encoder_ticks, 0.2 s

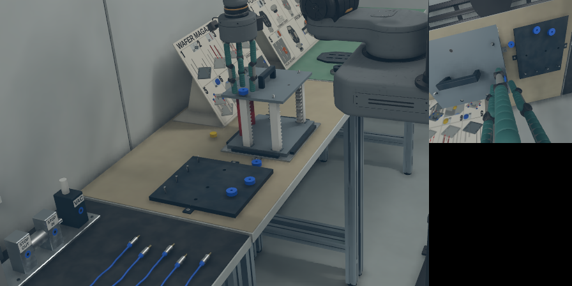R joints 3 12 28 130 -7 25 130, 494 -82 190, 0 0 -100, -49 87 0, 40. Torso joints 936. Base. Camera -254 1369 841, 46 -77 -45, -88 -46 -10
2080,2185,2365,3528,1969,2336,3527,40,936,0,0,2048

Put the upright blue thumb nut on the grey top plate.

2091,2149,2322,3534,1959,2379,3408,40,936,0,0,2048
